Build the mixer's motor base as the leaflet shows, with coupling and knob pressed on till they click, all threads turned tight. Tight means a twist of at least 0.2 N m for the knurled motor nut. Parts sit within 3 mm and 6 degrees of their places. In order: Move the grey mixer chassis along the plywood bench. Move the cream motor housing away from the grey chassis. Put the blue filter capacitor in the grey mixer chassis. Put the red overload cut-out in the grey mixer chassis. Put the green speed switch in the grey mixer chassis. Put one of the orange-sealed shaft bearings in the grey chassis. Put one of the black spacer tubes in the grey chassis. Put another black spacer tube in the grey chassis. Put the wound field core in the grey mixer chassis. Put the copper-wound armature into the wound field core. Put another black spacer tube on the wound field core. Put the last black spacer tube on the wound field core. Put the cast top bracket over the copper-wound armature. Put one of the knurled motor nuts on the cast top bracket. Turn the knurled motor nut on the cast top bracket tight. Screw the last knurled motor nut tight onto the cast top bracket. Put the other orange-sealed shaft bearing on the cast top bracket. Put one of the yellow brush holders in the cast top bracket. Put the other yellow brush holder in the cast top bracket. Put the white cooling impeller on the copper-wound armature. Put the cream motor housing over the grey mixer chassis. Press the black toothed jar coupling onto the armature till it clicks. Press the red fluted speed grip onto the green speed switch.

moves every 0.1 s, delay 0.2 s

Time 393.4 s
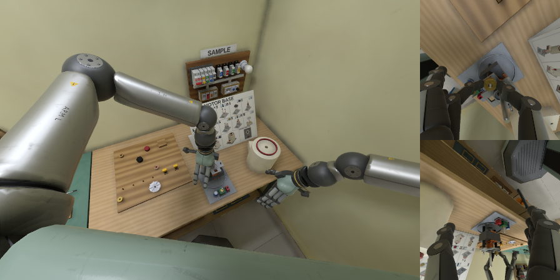C551 R557656311455588517464500407126t500425645i523574647m500574647r477574646e638555254 L492655332500600500533500595019t500520644i523418643m500483646r477413641e430544328 E507551

L498500499500453499500m500499500
L498500499500450499500t500501500r500497498
L499499499500450500500i500499499m500498500r500494497e498511500
L499499499500450500500t500501500
L499499499501450500500
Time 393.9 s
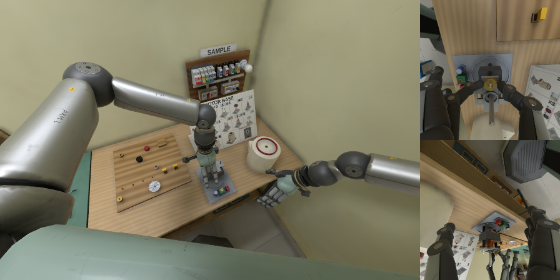C551 R557656311455588517464500407126t500425645i523574647m500574647r477574646e638556254 L492655332500600499461501592023t500522645i523413641m500481646r477419645e427549328 E507551

L499500499501449500500i500497498m500499500r500495497e498510500
L499500499500452500500i500491494r500490493e501504501
L499500499500471500500i500491494m500499501
L499499499500490500500i500492495r500493495
Li500494495m500499500r500495496
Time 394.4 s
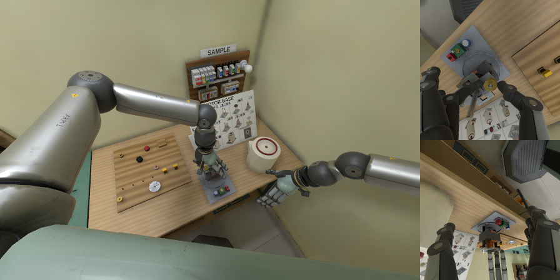C551 R557657311455588517464500407126t500425645i523574647m500574647r477574646e637556254 L492655332500600500404500527025t500523645i523407637m500480646r477408638e425553328 E507551

Li500495496r500495496
Li500496497r500495495
Li500497498r500496496
Lr500496497
Lr500498498
Lr500496496
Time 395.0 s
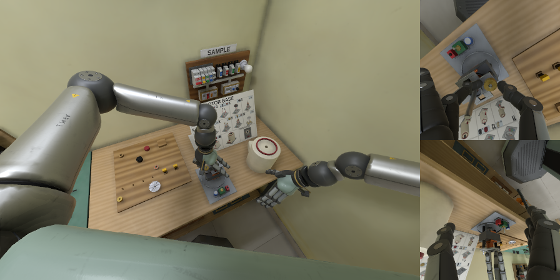C551 R557657311455588517464500407126t500425645i523574647m500574647r477574646e637556254 L492655332500600500403500524026t500523645i523398630m500479646r477401633e425554328 E507551

Lr500498498
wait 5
L499500499
Lt500499500m500501500
L499500499t500495500m500504500
L499500499
Lt500500501m500504500
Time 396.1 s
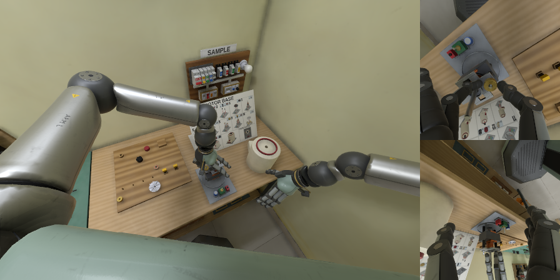C551 R557657311455588517464500407126t500425645i523574647m500574647r477574646e637556254 L492655332500600500403500524026t500522645i523398630m500479646r477398629e425554328 E507551

Lt500499500m500501500
Lt500490496i500502502m500513495r500503502
Lt500481492i500505504m500525489r500506505
Lt500476489i500506505m500532483r500506505
L499499499500502500500i500506505r500506505
L499499499500510500500i500506505r500506505
L499499499500518500500i500506505r500507505
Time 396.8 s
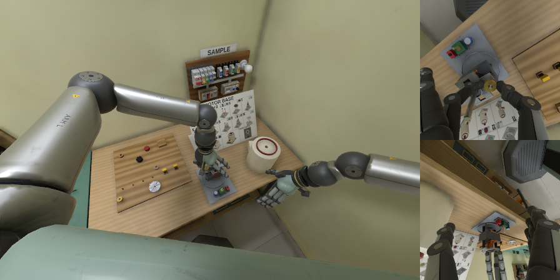C551 R557657311455588517464500407126t500425645i523574647m500574647r477574646e637556254 L492656332500600500403500524018t500519645i523402633m500483646r477402633e426554328 E507551

L499499499500516500500i500506504r500507504
L500499501501511500500r500507504e503495501
L501499501501509500500i500503502r500507504
L501498501500508499500i500504503r500507504
L501498501500508499500m500530485r500507504
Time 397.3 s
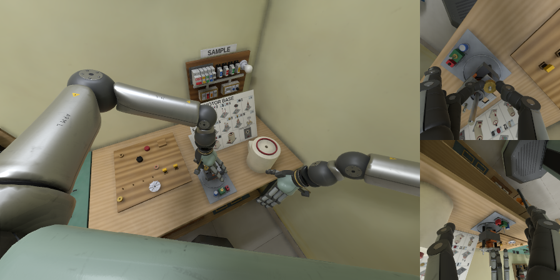C551 R557657311455588517464500407126t500425645i523574647m500574647r477574646e638556255 L492656331499600500410500545016t500518644i523411640m500484645r477413640e426553328 E507551

L501499502500508500500i500501501
L501498502501508500500i500498499r500503501
L501498501501508499500
L501499501501508499500
L502499501500508500500
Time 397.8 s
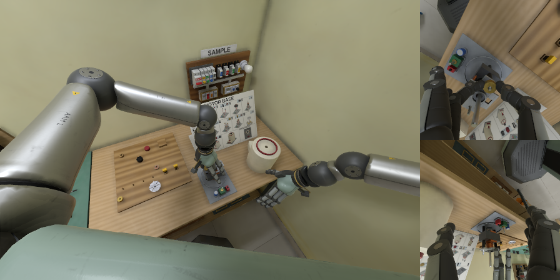C551 R557657311455588517464500407126t500425645i523574647m500574647r477574646e638556255 L492656331499600499418500557016t500518644i523413641m500484645r477421645e427552328 E507551

L502498501500508500500
L502498501501509499500
L502499501501509499500
L501499500500508500500
L501499500500508500500
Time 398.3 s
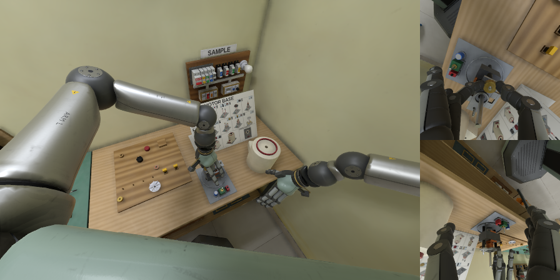C551 R557657311455588517464500407126t500425645i523574647m500574647r477574646e638556255 L492656332500600500427500569017t500518644i523411640m500484645r477422645e427551328 E507551

L501499500500508500500
L501499500500508500500
L501499500500510500500e502495501
L500499499500515499500
L500499499500520499500
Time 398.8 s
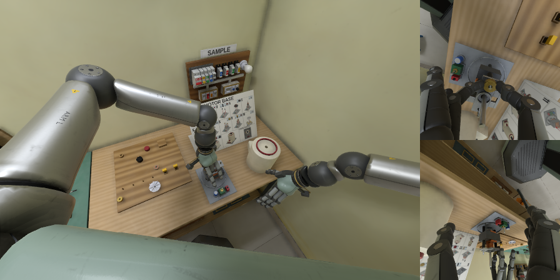C551 R557657311455588517464500407126t500425645i523574647m500574647r477574646e638556255 L492656332499600499438500578017t500518644i523411640m500484645r477422645e427550328 E507551

L500499499500517500500
L500499499501512500500
L500499499501509500500
L499499499500499500500
hold
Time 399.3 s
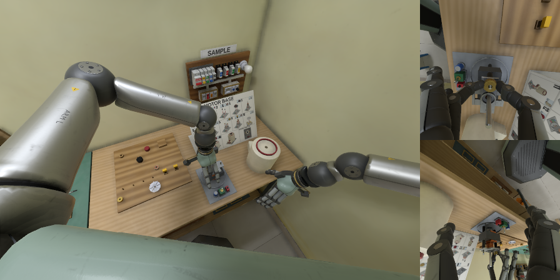C551 R557657311455588517464500407126t500425645i523574647m500574647r477574646e638556255 L492656332500600500461500592017t500519644i523411640m500484646r477422645e428548328 E507551

hold
hold
hold
L499499499500507500500
L499499499500514500500
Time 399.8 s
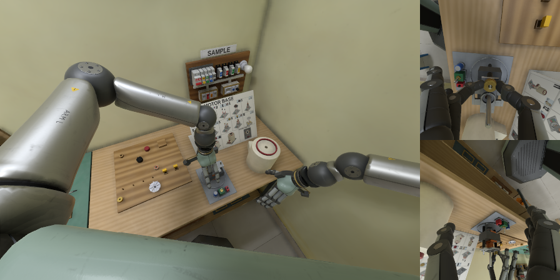C551 R557657311455588517464500407126t500425645i523574647m500574647r477574646e637556254 L492656332500600499459500591017t500518644i523411640m500484646r477422645e428549328 E507551

L499499498500517500500
L500499499500517500500
L502499499500511499500
L502499499
hold
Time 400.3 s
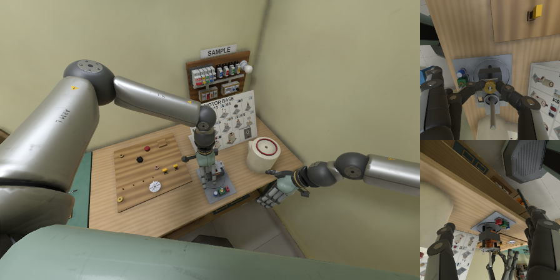C551 R557657311455588517464500407126t500425645i523574647m500574647r477574646e638556255 L492657332499600499480501598015t500518644i523411640m500485645r477422645e429547328 E507551

hold
L500499499500500500500
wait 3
L499499499
hold
hold
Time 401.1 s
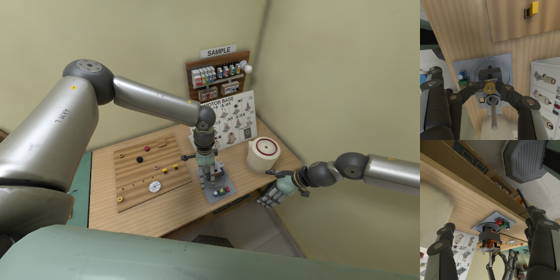C551 R557657311455588517464500407126t500425645i523574647m500574647r477574646e638556255 L491657332499600499484501599014t500518644i523411640m500485645r477422645e428547328 E507551

hold
Lt500485494m500521490r500501500
Lt500496499m500507498r500501500
Lt500501500m500500501r500499500
Lm500499500r500499500
Lt500500499
L500500499t500500499m500500499
Lt500503499m500497499
Lt500504500m500496500
Lm500496500
Li500499499m500498500r500499499
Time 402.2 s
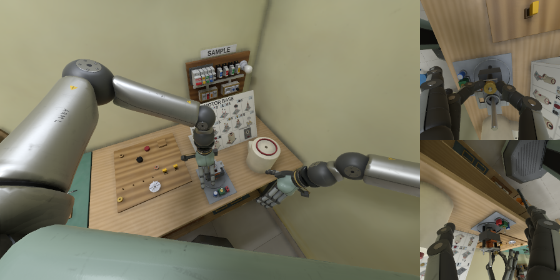C551 R557657311455588517464500407126t500425645i523574647m500574647r477574646e637556255 L491657332500600499484501599020t500520644i523411640m500483646r477421645e428547328 E507551

Li500493495m500498501r500488493
Lt500501501i500492494m500498501r500486492
Li500492494r500486492
Lt500501501i500493494r500487491
Li500493494m500499500
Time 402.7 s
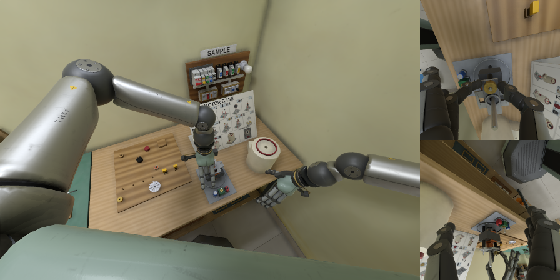C551 R557657311455588517464500407126t500425645i523574647m500574647r477574646e637556255 L491657332500600499484501599027t500523644i523406636m500478646r477412640e427547328 E507551

Li500496497r500493495
Li500496496
Lr500498498
Li500498498r500499499
hold
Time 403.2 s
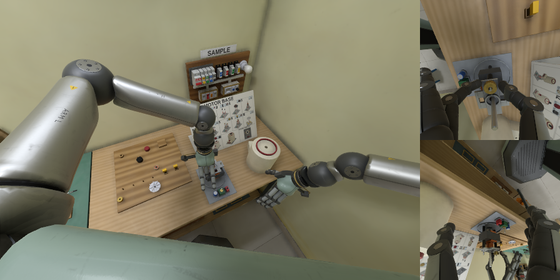C551 R557657311455588517464500407126t500425645i523574647m500574647r477574646e637556255 L491657332499600499484501599030t500525645i523400631m500477647r477398630e427547328 E507551

hold
L501498500
L503497500501499500500
L503498500501494500500
L501499500500487500500
L499499499500473500500
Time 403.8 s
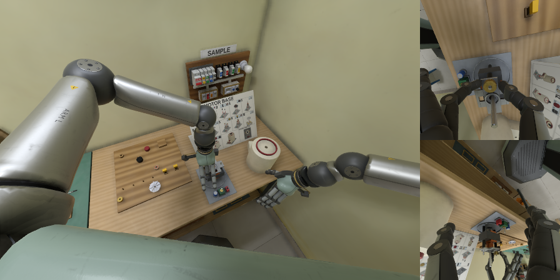C551 R557657311455588517464500407126t500425645i523574647m500574647r477574646e637556255 L492656332499600499483500599030t500525645i523397629m500477647r477397629e428547328 E507551

L498499499500460500500
L498500499501454499500
Re499501502 L499499499501453500500e497509500
L499499499500453500500
L499499499500456500500
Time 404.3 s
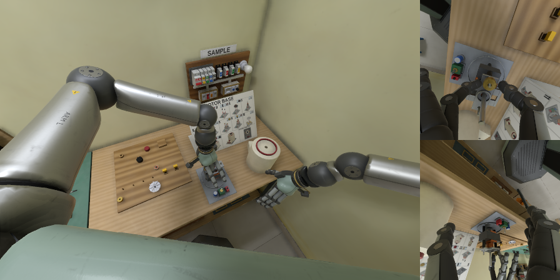C551 R557657311455588517464500407126t500425645i523574647m500574647r477574646e637556255 L492656332500600500433500574030t500525645i523397629m500477647r477397629e426552328 E507551

L499500499500473500500
L499499499500490500500
hold
hold
L499501499t500498500m500502500
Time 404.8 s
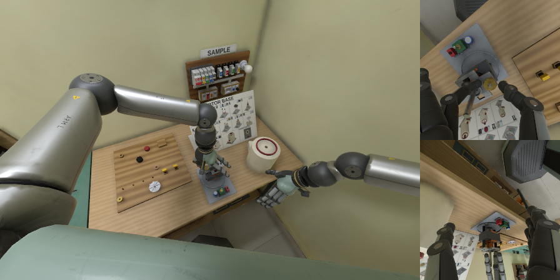C551 R557657311455588517464500407126t500425645i523574647m500574647r477574646e637556254 L492656332500600499403500523030t500525645i523397629m500477647r477397629e425555328 E507551

Lt500495498i500501501m500507498r500501501
L499501499t500498500i500499500m500501500r500499500
Lt500496500m500503500
Lt500497501m500503501
Lt500496500
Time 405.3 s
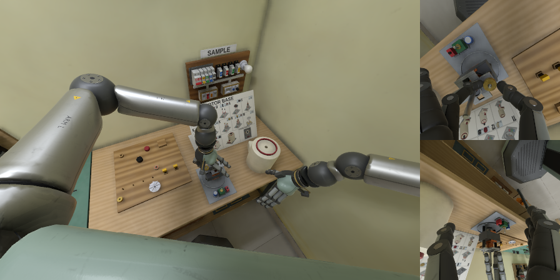C551 R557657311455588517464500407126t500425645i523574647m500574647r477574646e637556255 L492656332499600499403500523023t500522644i523397629m500481646r477397629e425555328 E507551

Lt500498500m500499500
Lt500492497i500501501m500513495r500501501
Lt500484493i500504503m500526488r500504503
L499499499500502500500t500478489i500507506m500533482r500507506
L499499499500510500500t500479490i500506505m500532483r500506505
L499499499500519500500t500478490i500506505m500532483r500506505
L499498499500523499500i500506505r500507505e502491501
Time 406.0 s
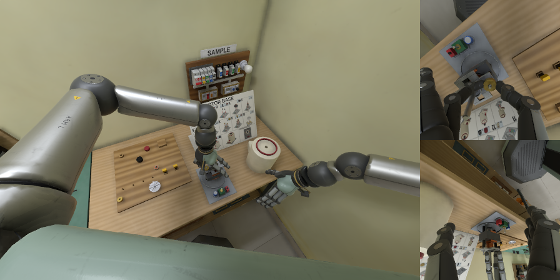C551 R557657311455588517464500407126t500425645i523574647m500574647r477574646e637556254 L492656332499600499403500524017t500518644i523402633m500483646r477402633e425555328 E507551

L499498499500523499500i500505504
L499499499500517500500
R499499499 L499499499500491500500r500503502
Li500501501r500504502
hold
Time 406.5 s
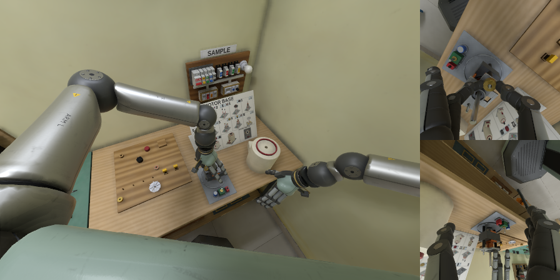C551 R557657311455588517464500407126t500425645i523574647m500574647r477574646e637556255 L492657332500600499417500556017t500518644i523410639m500483646r477410639e426553328 E507551

L499499499500501500500
Lr500504502
L499499499500504500500r500505502
L499499499500511500500
L499499499500515500500r500504502
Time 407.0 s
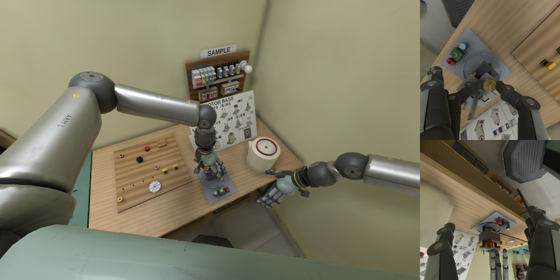C551 R557657311455588517464500407126t500425645i523574647m500574647r477574646e637556255 L492657332500600499411501545017t500518644i523411640m500483646r477415642e426554328 E507551

L499499499500516500500
L499499499500513500500
hold
L499499499501503500500
hold
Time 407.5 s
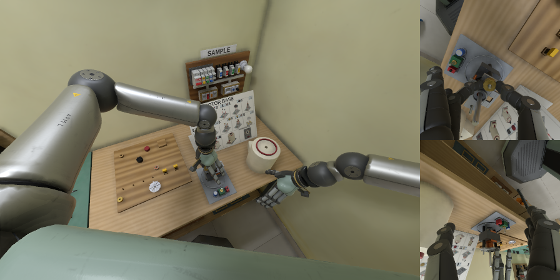C551 R557657311455588517464500407126t500425645i523574647m500574647r477574646e637556255 L492657332500600499423501564017t500518644i523411640m500483646r477421645e426553328 E507551

L499499499500501500500
hold
hold
Lt500489496m500518493r500501500
Lt500501500m500501500r500499500
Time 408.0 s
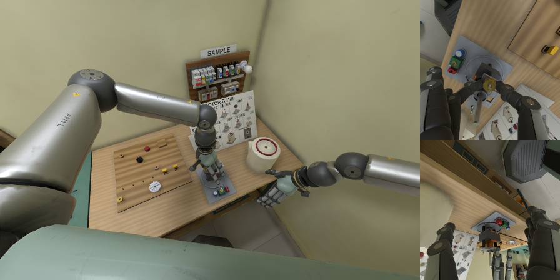C551 R557657311455588517464500407126t500425645i523574647m500574647r477574646e637556255 L492657332500600499424501565017t500518644i523411640m500483646r477421645e426553328 E507551

Lm500499500r500499500
hold
Lt500500499r500501500
Lt500501500m500500499
Lt500505500i500499499m500496500r500499499
Lt500506500i500493495m500494500r500487493
Li500490492r500484491
Lm500498500r500485490
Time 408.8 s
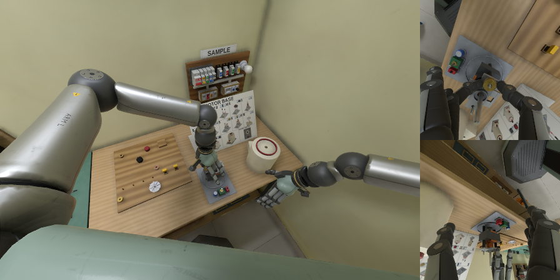C551 R557657311455588517464500407126t500425645i523574647m500574647r477574646e637556255 L492657332500600499425500566024t500522644i523411640m500480646r477421645e426553328 E507551

L498495499r500489492
L498488498i500495496r500491493
L491480496500501500500i500495496
L477475493500503500500
L464482490500503500500i500496496r500499499e465485492
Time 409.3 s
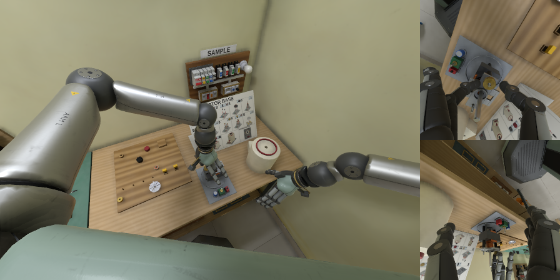C551 R557657311455588517464500407126t500425645i523574647m500574647r477574646e637556255 L492654332500600499425500566034t500527644i523405636m500475646r477400632e426551328 E507551

L455499488500503499500i500496496e458495488
L451511487500503500500e457503487
L451514487500502500500i500498498r500498498
L451514487500502500500r500498498
L450516486500502500500
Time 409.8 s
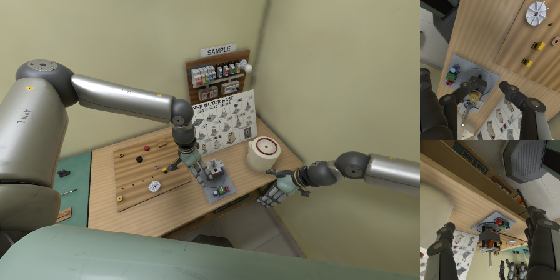C551 R557657311455588517464500407126t500425645i523574647m500574647r477574646e638556255 L473650327500600499429500570034t500527644i523398630m500475646r477399631e407547323 E507551

L451514486500502500500
L451514486500503500500
L451515486
L452515486500502501500
L452514487500503500500
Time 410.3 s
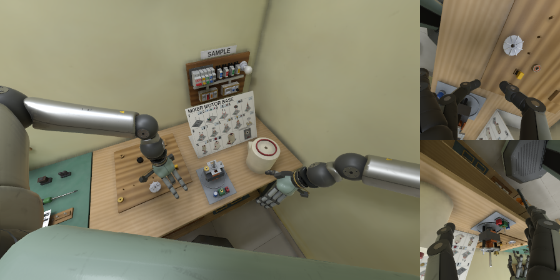C551 R557658311455588517464500407126t500424645i523574647m500574647r477574646e637557255 L447659321501600500432501573034t500527644i523398629m500475646r477399631e383553309 E507551

L451514487500503500500
L452514487e470510456
L451514486500502501500e475508457
L453514487500502500500
L456513488500502500500
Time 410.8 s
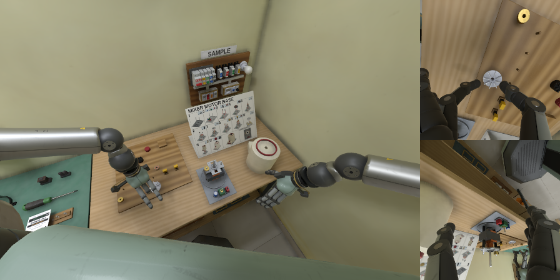C551 R557658311455588517464500407126t500424645i523574647m500574647r477574646e638556255 L421667314500600499435501576034t500527644i523398629m500475646r477399631e363556286 E507551

L458513488500502500500
L463510489501502500500
L470508491
L476507493500501501500
L483505495
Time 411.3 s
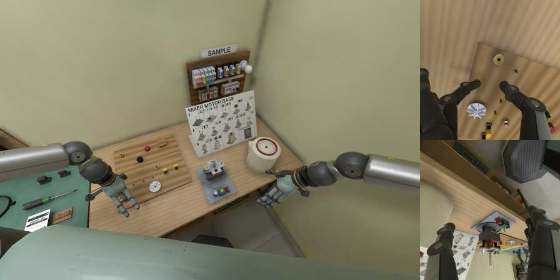C551 R557657312455588517464500407126t500424645i523574647m500574647r477574646e638556255 L397673308501600500438501578034t500527644i523398629m500475646r477399631e354558265 E507551

L490502496500501500500
L495500498
hold
hold
hold
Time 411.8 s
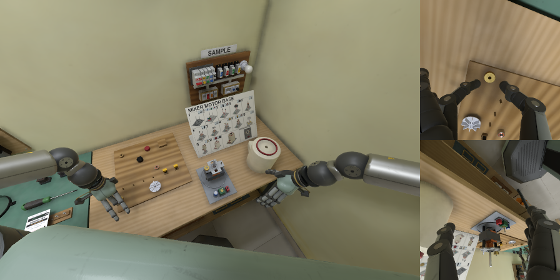C551 R557657312455588517464500407126t500424645i523574647m500574647r477574646e638556255 L388676306500600500439501579034t500527644i523398629m500475646r477399631e353558259 E507551

hold
hold
L502500499
hold
L501499499
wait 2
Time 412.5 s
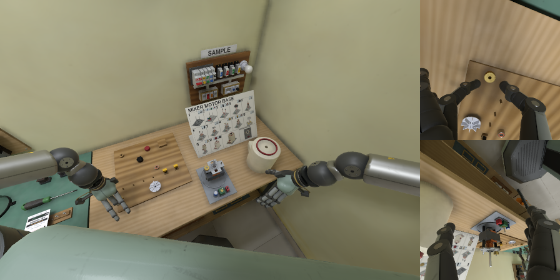C551 R557657312455588517464500407126t500424645i523574647m500574647r477574646e638556255 L389676306500600500439500579034t500527644i523398629m500475646r477399631e353558260 E507551

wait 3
L500501499
L500503499
L500504498
L501505498
L501505498500499500500
L500505499
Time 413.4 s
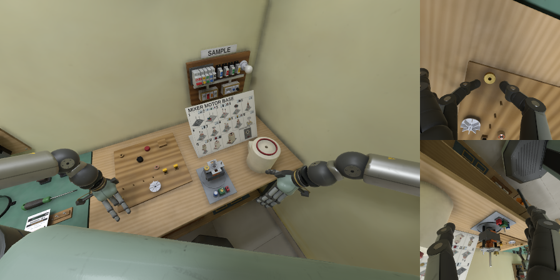C551 R557657312455588517464500407126t500424645i523574647m500574647r477574646e638556255 L389678306500600500439500579034t500527644i523398629m500475646r477399631e353558260 E507551

L500505499
L500505498
L500505498
L500505498
L500504499
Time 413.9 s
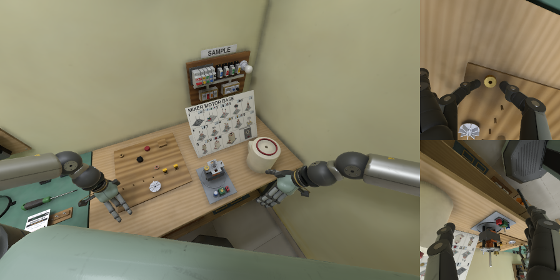C551 R557657312455588517464500407126t500424645i523574647m500574647r477574646e638556255 L389681306500600500438500579034t500527644i523398629m500475646r477399631e354559262 E507551

L501502500
L501501499
L500501499
L500501499
L500501499
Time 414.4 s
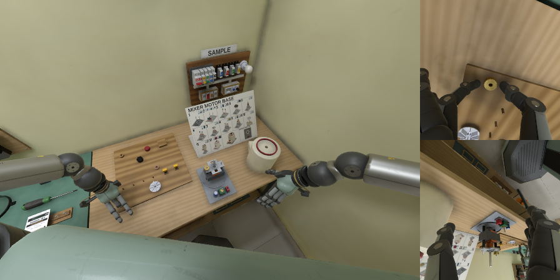C551 R557657312455588517464500407126t500424645i523574647m500574647r477574646e638556255 L389683306500600500438500579034t500527644i523398629m500475646r477399631e354559263 E507551

L500502499
hold
L500499499m500501500r500498498
Lt500494499i500503502m500509498r500500499
Lt500490497i500505504m500516495r500503502
Lt500487497i500506505m500518494r500505504
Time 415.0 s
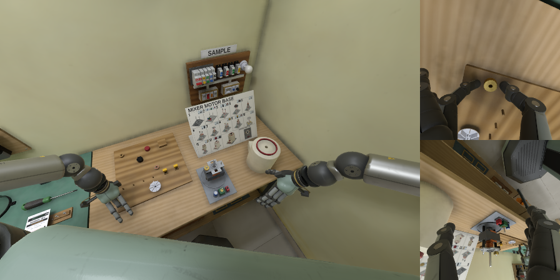C551 R557657312455588517464500407126t500424645i523574647m500574647r477574646e638556255 L389683306500600500438500579034t500527644i523398629m500475646r477399631e354559264 E507551

Lt500489497i500506505m500514495r500505504
Lt500489497i500506505m500512496r500504503
Lt500492498i500507504m500509497r500504503
Li500507504m500511497
L501499499t500491497i500507504m500514495
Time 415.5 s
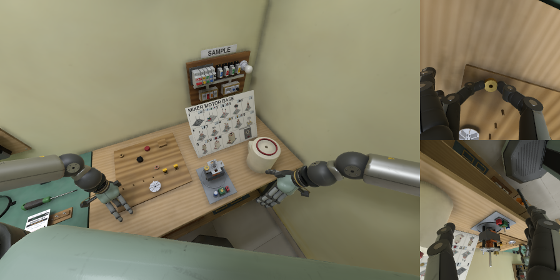C551 R557657312455588517464500407126t500424645i523574647m500574647r477574646e638556255 L389683306500600500438500579018t500520643i523406635m500484644r477408638e354559264 E507551

L501494499t500490497i500506503m500515495
L500489499i500505503m500515494
L500485499i500505503
L501484499m500516494
L500487499i500504502
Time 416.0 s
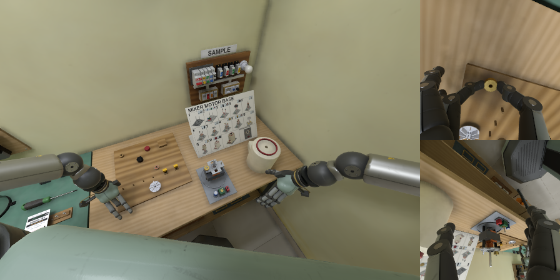C551 R557657312455588517464500407126t500424645i523574647m500574647r477574646e638556255 L389681306500600500438500579018t500520644i523416641m500484645r477411640e354559262 E507551

L500492499i500504502
L500496499
hold
hold
L508496501
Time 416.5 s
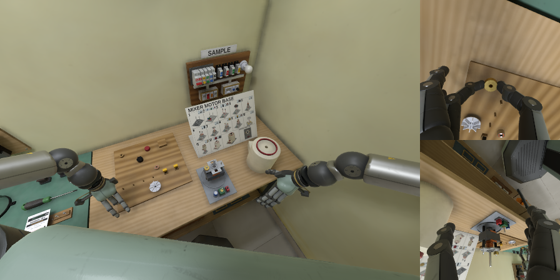C551 R557657312455588517464500407126t500424645i523574647m500574647r477574646e638556255 L389676306500600500438501579018t500520644i523421644m500484645r477411640e353558259 E507551

L517493504
L530488508501501501500
L541484511500503501500
L547482513500503500500
L549482513500503500500
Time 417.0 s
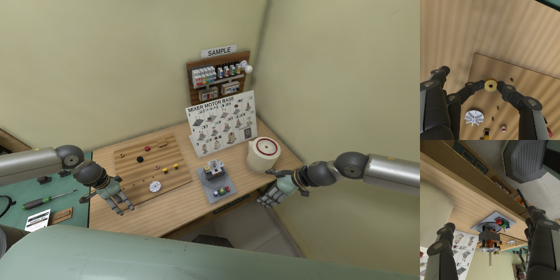C551 R557657312455588517464500407126t500424645i523574647m500574647r477574646e638556255 L396673308500600500439500579018t500520644i523422645m500484645r477411640e354558264 E507551

L548481512500503500500
L547481512500502500500
L548482513500502500500
L548482513500503500500
L549481513500503500500
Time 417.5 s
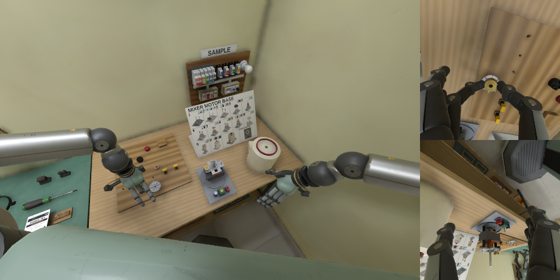C551 R557657312455588517464500407126t500424645i523574647m500574647r477574646e638556255 L421664315500600500443500582018t500520644i523422645m500484645r477411640e363558286 E507551

L548481513500503499500e537493540
L548482513500503499500e540483540
Re499499503 L547481513500503500500e544481537
L547481512500502500500e545479532
L548481512500502500500e547479528
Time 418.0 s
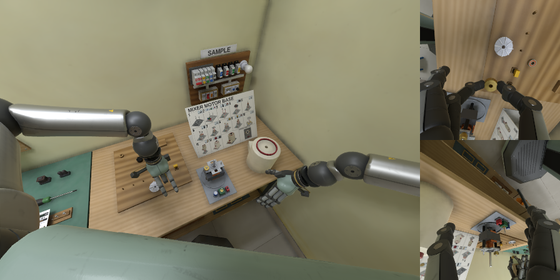C551 R557657311455588517464500407126t500424645i523574647m500574647r477574646e638556255 L448654322500600500448500585018t500520644i523422645m500484645r477411640e382554308 E507551

L547481513501503500500e546482523
L548481512501503499500e549480519
L548482512500503499500e549477515
L547482513500503499500e548482511
L547481513500503500500
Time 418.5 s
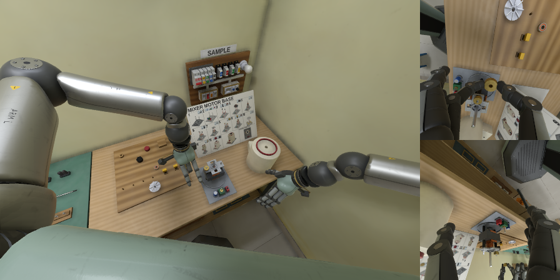C551 R557657311455588517464500407126t500424645i523574647m500574647r477574646e637556255 L474644329500600501452499588018t500520644i523422645m500484645r477411640e407543322 E507551

L546482512500502500500e547486505
L546490512500503499500e550485502
L542500512501503499500
L532513509501503500500
L519524505500503500500
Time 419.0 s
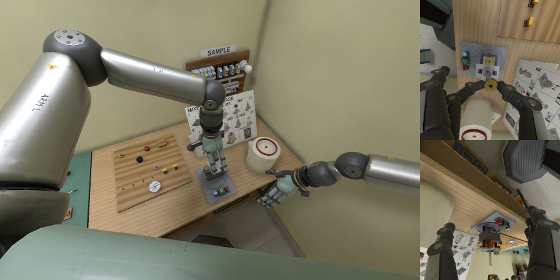C551 R557657311455588517464500407126t500424645i523574647m500574647r477574646e637556255 L500636336500600500457500590018t500520644i523422645m500484645r477411640e433533326 E507551

L508526502
L502522501501502499500
L499515500
L498508498
L499503499
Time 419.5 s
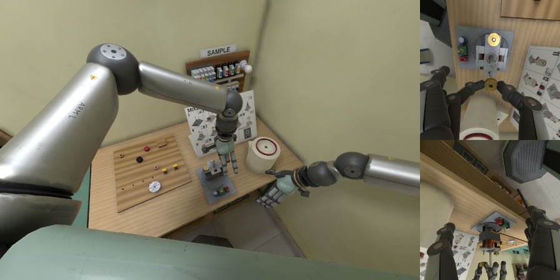C551 R556657311455588517464500407126t500424645i523574647m500574647r477574646e637556255 L510647339500600500461500592018t500520644i523422645m500484645r477411640e445540327 E507551

hold
hold
hold
hold
hold
L498499498
